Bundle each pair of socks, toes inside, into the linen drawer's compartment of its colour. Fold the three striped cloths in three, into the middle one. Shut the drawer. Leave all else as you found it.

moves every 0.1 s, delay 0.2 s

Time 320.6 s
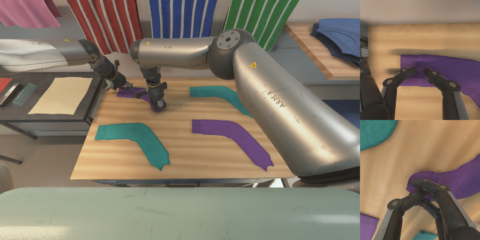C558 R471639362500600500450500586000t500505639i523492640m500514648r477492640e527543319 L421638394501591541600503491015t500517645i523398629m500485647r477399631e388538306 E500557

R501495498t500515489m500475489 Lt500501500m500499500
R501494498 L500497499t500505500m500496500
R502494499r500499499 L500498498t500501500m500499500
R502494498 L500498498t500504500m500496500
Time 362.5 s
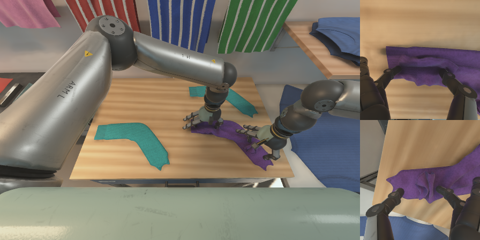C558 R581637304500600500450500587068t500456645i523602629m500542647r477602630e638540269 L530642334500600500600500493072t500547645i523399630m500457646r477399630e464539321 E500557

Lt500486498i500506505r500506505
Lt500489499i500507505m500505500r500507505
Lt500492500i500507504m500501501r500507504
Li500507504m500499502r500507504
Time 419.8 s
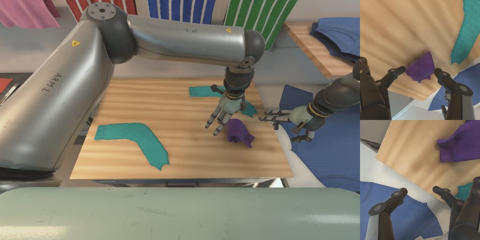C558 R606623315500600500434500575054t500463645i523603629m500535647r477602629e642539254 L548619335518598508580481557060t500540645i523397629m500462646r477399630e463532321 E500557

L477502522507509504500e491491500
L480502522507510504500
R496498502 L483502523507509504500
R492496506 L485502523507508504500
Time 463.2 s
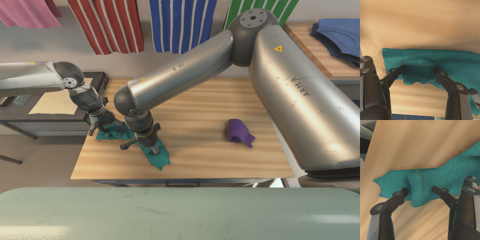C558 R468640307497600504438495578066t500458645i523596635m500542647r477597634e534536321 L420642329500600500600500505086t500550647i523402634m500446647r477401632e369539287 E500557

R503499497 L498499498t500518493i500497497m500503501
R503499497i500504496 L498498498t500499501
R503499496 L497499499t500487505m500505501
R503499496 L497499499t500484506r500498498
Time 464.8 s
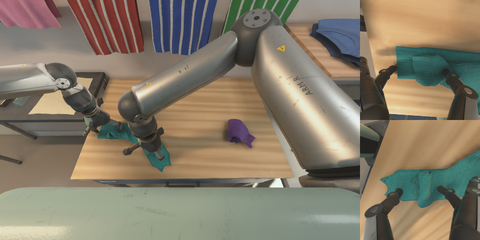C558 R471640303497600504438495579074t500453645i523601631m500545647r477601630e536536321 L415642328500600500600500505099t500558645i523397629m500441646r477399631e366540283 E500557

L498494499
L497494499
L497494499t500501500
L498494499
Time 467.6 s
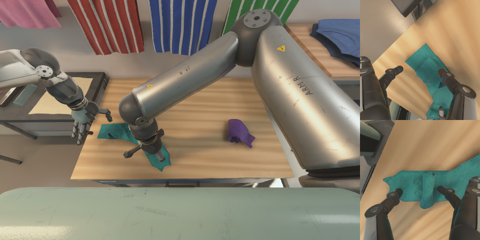C558 R472640302497600504435495576074t500453645i523601631m500545647r477601630e536536322 L409632329500600499566501575075t500548645i523399631m500456647r477400632e364539277 E500557

R501499498500499500500 L499500500500485500500
R501499498 L498501499500484501500t500497500m500504500
R501500498 L498501499500484501500t500496500m500504500
R501500498 L498501500500484500500t500496500m500505500
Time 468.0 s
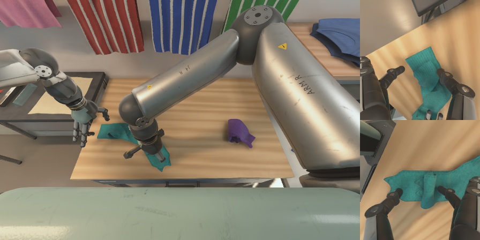C558 R472640301497600504434495575074t500453645i523601631m500545647r477601630e536535321 L408632328500600499544501590067t500545645i523399631m500460647r477400632e364538277 E500557

R501500498500499500500 L498502499500484500500t500495500
R501500498 L498503499500484500500t500495500m500504500
R501499498 L498503499500484501500t500495500m500503500
R501499498501499501500 L499503499500485501500t500495500m500504500
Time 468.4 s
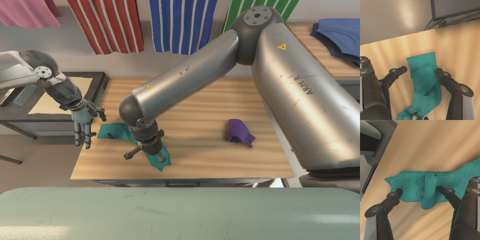C558 R472640301497600504434495575074t500453645i523601631m500545647r477601630e536535321 L407634329501600499520501598058t500540645i523399631m500465647r477400632e363539276 E500557

L499503499500487500500t500495500
R502500498500499500500 L499502499501489500500t500495500
L499501499501492500500t500493499i500500499m500511498r500498498
L500500499500496500500t500488497i500503502m500519495r500501501
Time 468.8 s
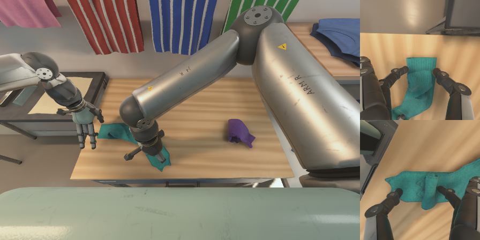C558 R472640300496600504433494574074t500453645i523601631m500545647r477601630e536535321 L406635329500600499500501600049t500535645i523399631m500468647r477400632e363541276 E500557

L500500499t500499500i500498498m500501500r500497497
Li500498498m500492502
L501499499i500494494
Lm500494501r500496496
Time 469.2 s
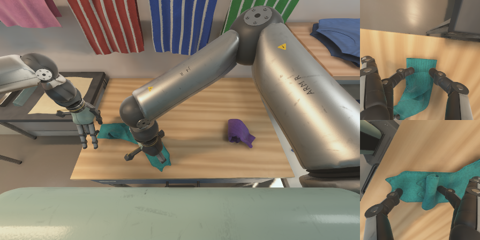C558 R472640300496600504433494574074t500453645i523601631m500545647r477601630e536535321 L405636329501600499497501600037t500530644i523403634m500475646r477401632e363541276 E500557

hold
R501501499
R501502499
R501503499
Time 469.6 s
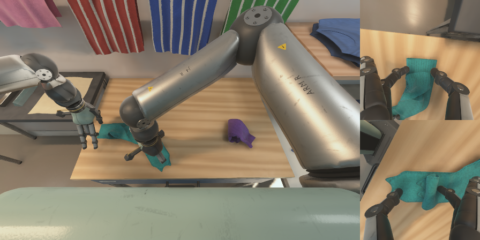C558 R472640300496600504433494574074t500453645i523601631m500545647r477601630e536535321 L405636329501600499497501600045t500532645i523402633m500469647r477401632e363541276 E500557

R500503499
R500503499
R501503499 L501499499500499500500
R501503499
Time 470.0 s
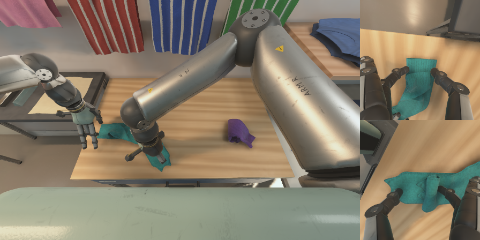C558 R472642300496600504433494574074t500453645i523601631m500545647r477601630e535536321 L405636329501600499497501600045t500532645i523402633m500469647r477401632e363541276 E500557

R501502499
R501502499
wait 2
R500502500t500502500i500502498m500497500
R499502501t500506500i500501499m500491499r500500499
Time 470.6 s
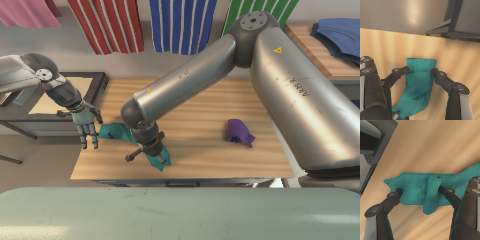C558 R472642300497600504433495574074t500453645i523601631m500545647r477601630e535537321 L405636329501600499496501600045t500532645i523402633m500469647r477401632e363541276 E500557

R499502502t500501500i500502498m500499500r500501499
R499502502t500504500m500498500r500502498
R499502502t500505500m500497500
R499501502t500505500m500495500
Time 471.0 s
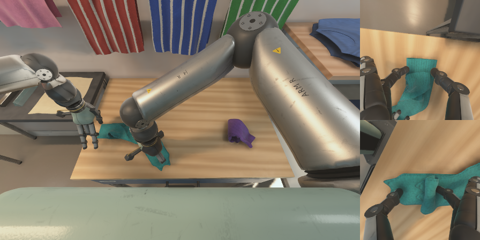C558 R471643301497600503433495574070t500453645i523600632m500541647r477600632e535537321 L405636329501600499496501600045t500532645i523402633m500469647r477401632e363541276 E500557

R498501502t500505500m500495500
R498501502t500507500m500495500
R499501502t500505500m500495500
R499501502t500507500m500495500
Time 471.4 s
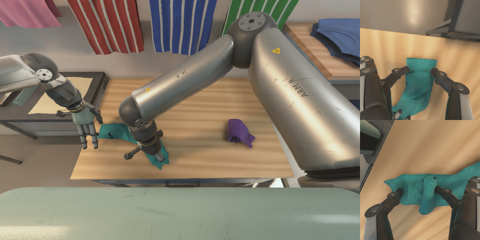C558 R470643302497600504433495574062t500456645i523600632m500536647r477600632e534537321 L405636329501600499496501600045t500532645i523402633m500469647r477401632e363541276 E500557

R499501502t500509500m500495500
R499501502t500511500m500495500
R499501502t500506500
R499501502t500509499i500501499m500485497r500500499
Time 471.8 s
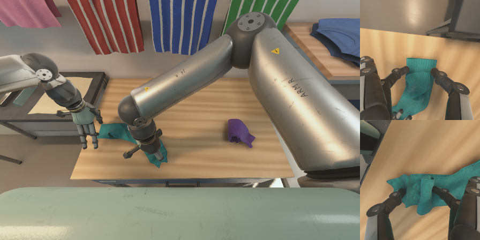C558 R470642303497600504433495574051t500463645i523600632m500531647r477600632e534537321 L405636329501600499496501600045t500532645i523402633m500469647r477401632e363541276 E500557

R499501502t500501500i500503497m500499500r500503497
R499501502t500503500m500498500r500503497
R499501501t500504501m500499501
R499501502t500506501m500496501
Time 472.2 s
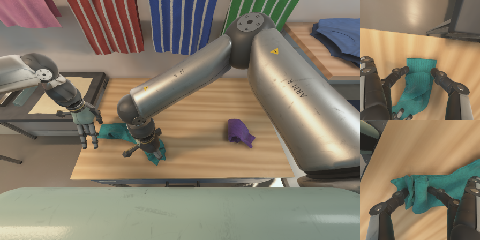C558 R469643304497600504433495574041t500467644i523599632m500525646r477599633e534537321 L405636329501600499496501600045t500532645i523402633m500469647r477401632e363541276 E500557

R499501502t500509501
R499502502t500511500m500495500
R499502502t500503500m500495499
R499502502t500510497i500501499m500482494r500502499
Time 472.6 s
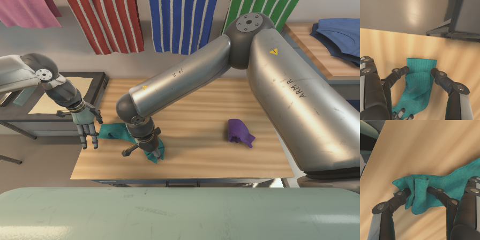C558 R468642305497600504433495574030t500474645i523599632m500521647r477599633e533537321 L405636329501600499496501600045t500532645i523402633m500469647r477401632e363541276 E500557

R499502502t500502500i500503497m500498500r500504496
R499502502t500505500m500498501
R499501501501500501500t500502501m500501502
R500501501t500504501i500504496m500498501
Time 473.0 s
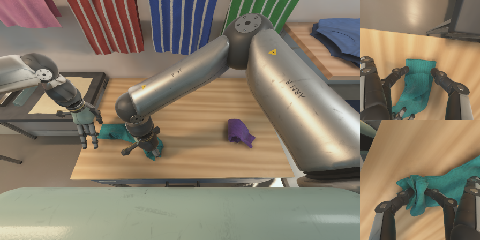C558 R467643305496600504433495574017t500479644i523598633m500514645r477601630e533538321 L405636329501600499496501600045t500532645i523402633m500469647r477401632e363541276 E500557

R500502501502500501500t500507501m500497501
R500502500502500502500t500504501m500497501e501506501
Rt500504501m500496501e503508502
R501502500501500501500t500505500m500495500
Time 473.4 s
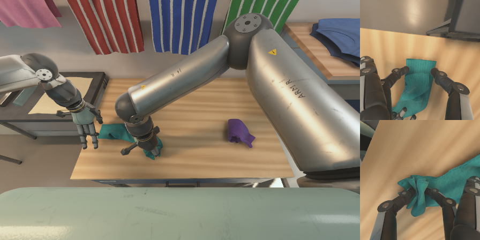C558 R467643306495600505433493574010t500483645i523598633m500511646r477602629e533538321 L405636329501600499496501600045t500532645i523402633m500469647r477401632e363541276 E500557

Rt500501500m500494500
Rm500493500
R501503499501501501500t500506498i500504496m500491496r500499501
R502503499t500516494i500502498m500478488r500497503
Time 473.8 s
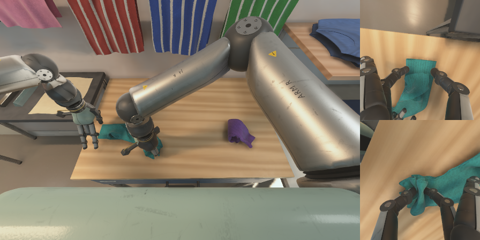C558 R467643306494600506433492574008t500484645i523598633m500509648r477602629e534539321 L405636329501600499496501600045t500532645i523402633m500469647r477401632e363541276 E500557

Rt500510496i500504497m500484492r500498502
Rt500520491i500501499m500469482r500496504
Rt500530483i500498501m500457468r500494505
Ri500495504m500457467r500494505
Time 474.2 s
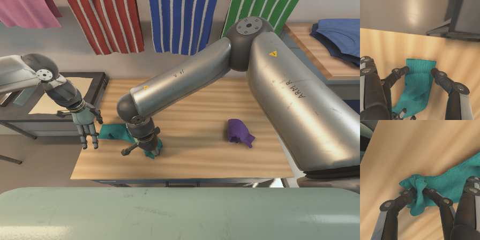C558 R467643306494600507433491574005t500485645i523598633m500507647r477600631e534539322 L405636329501600499496501600045t500532645i523402633m500469647r477401632e363541276 E500557

Ri500495504r500494505
Ri500497502r500493505
Rr500493505
Ri500498501r500495503
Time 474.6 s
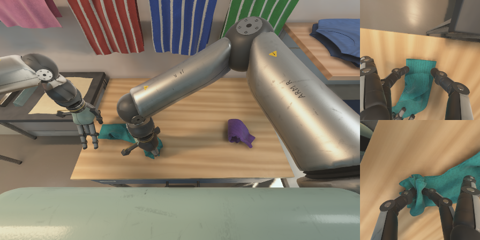C558 R467643306494600507433491574003t500485645i523591639m500506646r477593637e534539322 L405636329501600499496501600045t500532645i523402633m500469647r477401632e363541276 E500557

Ri500497502r500496502
Ri500496502r500497502
Ri500496502r500495503
R501501500
R501499500i500496502r500498501
R500495500i500496502r500499500
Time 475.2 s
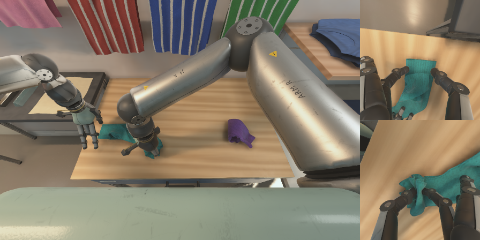C558 R467643306494600507433491574003t500485645i523586642m500506646r477586642e534539322 L405636329501600499496501600045t500532645i523402633m500469647r477401632e363541276 E500557

R500491500i500496502r500499500
R500489501i500496502r500498501
R499489501r500497501
R498489502500499500500r500497501
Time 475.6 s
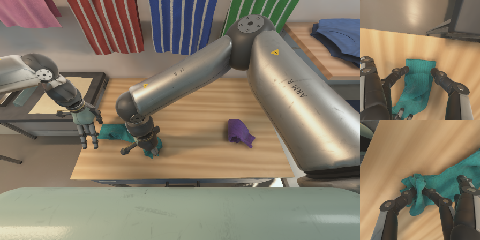C558 R467640306494600507433491574003t500485645i523581644m500506646r477583643e535537321 L406636329501600499496501600045t500532645i523402633m500469647r477401632e363541276 E500557

R498491502i500498500r500497501
R498492503501498500500r500497501
R497492503i500499500r500498501
R496492504501498501500
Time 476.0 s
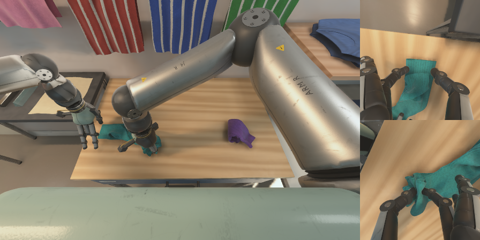C558 R466636307494600507433491573003t500485645i523578645m500506646r477579644e535535321 L405636329501600499496501600045t500532645i523402633m500469647r477401632e363541276 E500557

R496492505500497501500
R496493505500497501500
R495493506501497500500
R495494507501498500500
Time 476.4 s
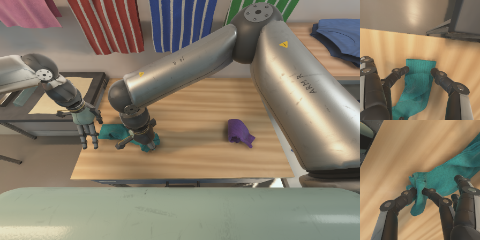C558 R463633310492599507430490571003t500485645i523578645m500506646r477578645e535533321 L405636329501600499496501600045t500532645i523402633m500469647r477401632e363541276 E500557

R494494507501498501500
R494495507501497501500
R495496507
R496497505500498500500
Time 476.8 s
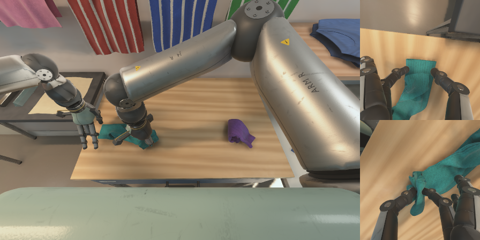C558 R461631313492599508428488568003t500485645i523578645m500506646r477577645e534532320 L406636329501600499496501600045t500532645i523402633m500469647r477401632e363541276 E500557

R497498504
hold
hold
hold
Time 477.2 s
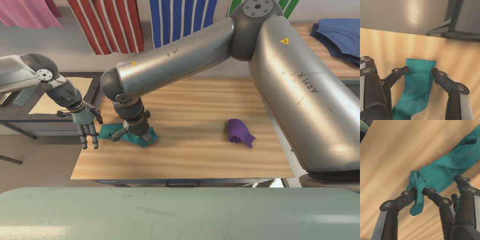C558 R459630315491599508426488566003t500485645i523578645m500506646r477577645e533532320 L406636329501600499496501600045t500532645i523402633m500469647r477401632e363541276 E500557

R501499499
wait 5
R500499500501499501500
R499499502501498501500
R497499505501497501500
R495500507501496501500e496498498
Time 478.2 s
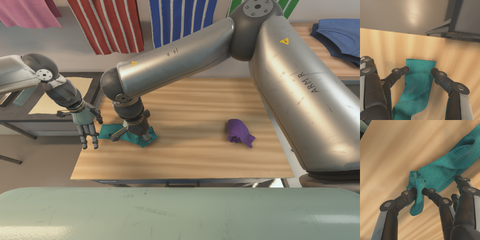C558 R458630316490599509425487565003t500485645i523578645m500506646r477577645e533531320 L406636329501600499496501600045t500532645i523402633m500469647r477401632e363541276 E500557

R495501508501495501500
R494501507501495502500
R495501506501496502500
R495501505501496502500
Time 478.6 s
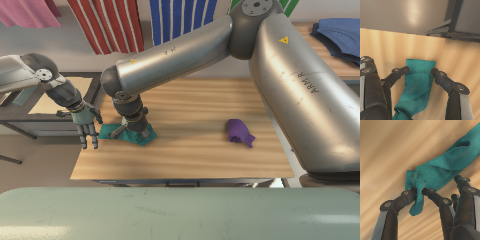C558 R455630320488599509421485560003t500485645i523578645m500506646r477577645e532531319 L406636329501600499496501600045t500532645i523402633m500469647r477401632e363541276 E500557

R495502505501495501500
R495502505501495501500
R495503505501496502500
R495504505501496502500
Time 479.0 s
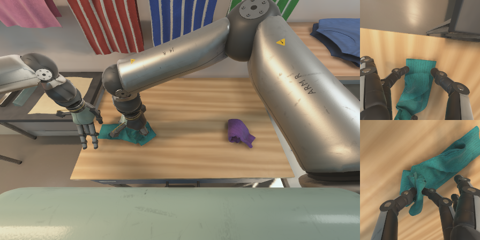C558 R453631322486599509418483554003t500485645i523578645m500506646r477577645e531532319 L406636329501600499496501600045t500532645i523402633m500469647r477401632e363541276 E500557

R496506504501496501500
R496507503501496501500
R496508503501496501500
R496507502501496501500
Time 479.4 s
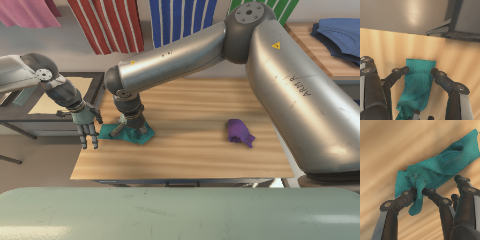C558 R450634325483598510415481549003t500485645i523578645m500506646r477577645e530534319 L406636329501600499496501600045t500532645i523402633m500469647r477401632e363541276 E500557

R497506501501497501500
R498503500
R500501500500499501500
hold
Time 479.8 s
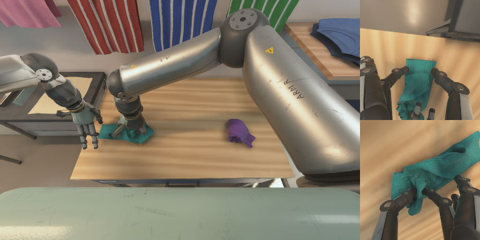C558 R448637326482598510414479546003t500485645i523578645m500506646r477577645e529536319 L406636329501600499496501600045t500532645i523402633m500469647r477401632e363541276 E500557

hold
hold
hold
hold
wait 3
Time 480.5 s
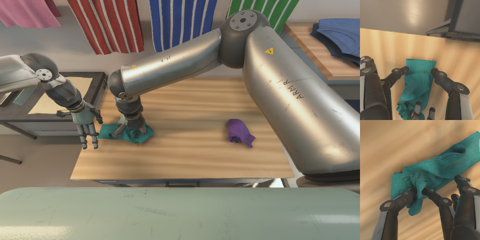C558 R448637326481598510413479546003t500485645i523578645m500506646r477577645e530536319 L406636329501600499496501600045t500532645i523402633m500469647r477401632e363541276 E500557

Rt500526485i500502499m500462472r500502499
R501498499t500510494i500510495m500483489r500511494
Rt500488500i500519489m500515500r500517490
R501498499t500478500i500518489m500529500r500521486
R501498499t500476501i500513491m500532501r500516489
R501498499t500483500i500509493m500522500r500510492
R501498499t500493500m500508500
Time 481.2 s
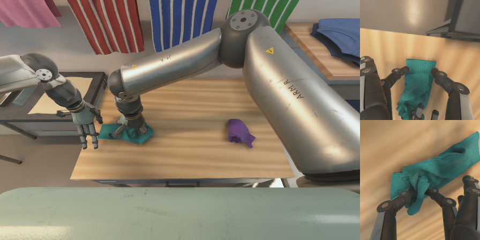C558 R448637326481598510413479545021t500478644i523593636m500517646r477593637e530536319 L406636329501600499496501600045t500532645i523402633m500469647r477401632e363541276 E500557

R501497499
Rm500498500r500503497
R501498499r500504496
R501498499m500499500r500504496
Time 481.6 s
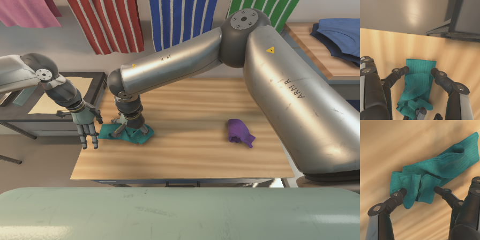C558 R448636326481598510413479545057t500462645i523602630m500537646r477599632e530535319 L406636329501600499496501600045t500532645i523402633m500469647r477401632e363541276 E500557

R501497499
R501495498
R501491498
R503485498r500504496e501488498
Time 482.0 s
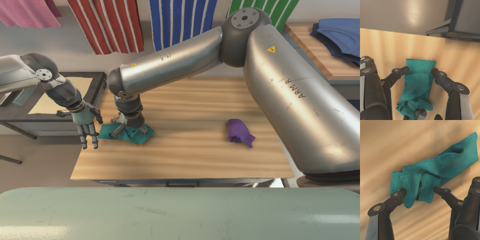C558 R449635326481598510413479545055t500463645i523602629m500536646r477599633e530535319 L406636329501600499496501600045t500532645i523402633m500469647r477401632e363541276 E500557

R505479497
R508478496500500499500
R511479495499499498500t500499500m500501500r500504496
R516483495498497496500
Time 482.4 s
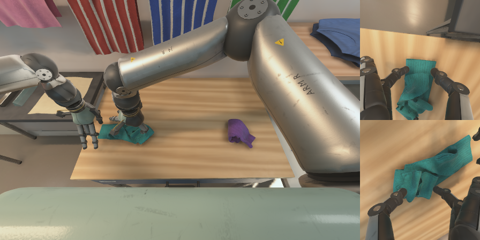C558 R450628325481598510413479545055t500463645i523602629m500536646r477598633e533529319 L406636329501600499496501600045t500532645i523402633m500469647r477401632e363541276 E500557

R521487494497496494500
R527490493497496493500r500504496
R531492492497495494500t500499500m500501500
R534493493497495494500
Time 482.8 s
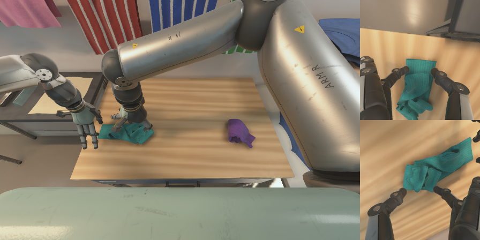C558 R456622323486599507411485543056t500462645i523602629m500536646r477598633e535525319 L406636329501600499496501600045t500532645i523402633m500469647r477401632e363541276 E500557

R535494493497495493500t500498500m500502500r500504496e514488499
R533495492498495494500
R532496492498495495500
R531497492499495497500
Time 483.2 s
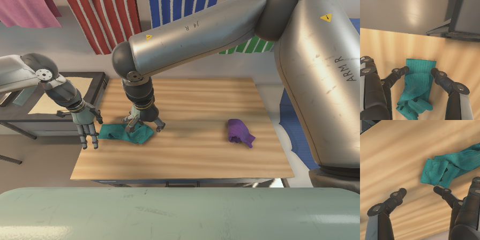C558 R472619320497600502407496535058t500461645i523602629m500537646r477598633e544519319 L405636329501600499496501600045t500532645i523402633m500469647r477401632e363541276 E500557

R530497493499494499500r500504496
R530497493500494500500
R531497493500494500500
R530497493500494499500e525494498
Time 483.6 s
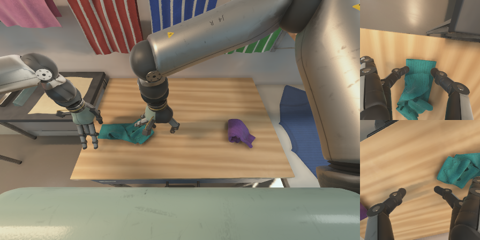C558 R485618317499600500404499527060t500460645i523602629m500538646r477598633e555518319 L405636329501600499496501600045t500532645i523402633m500469647r477401632e363541276 E500557

R530497493500493499500r500504496e525494497
R531497492500493500500e527495496
R532498492499494500500e528496495
R531498493499494500500
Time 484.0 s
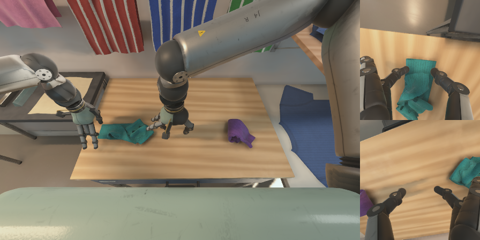C558 R498617314500600501402500518060t500460645i523602629m500538646r477597634e568515318 L405636329501600499496501600045t500532645i523402633m500469647r477401632e363541276 E500557

R530498493500494500500
R531499493500494499500r500504497
R530499493500494499500
R526499493500494500500
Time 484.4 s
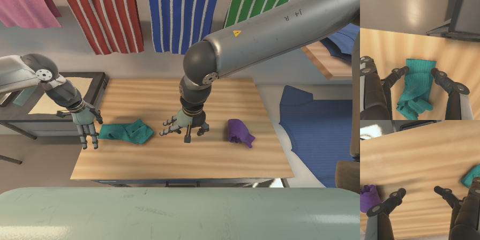C558 R511617312499600500400499508060t500460645i523602629m500538646r477597634e580514315 L405636329501600499496501600045t500532645i523402633m500469647r477401632e362541276 E500557

R522499494500495500500r500504496
R515499496
R509499498500499500500r500504497
R505500499r500503498 L500499499
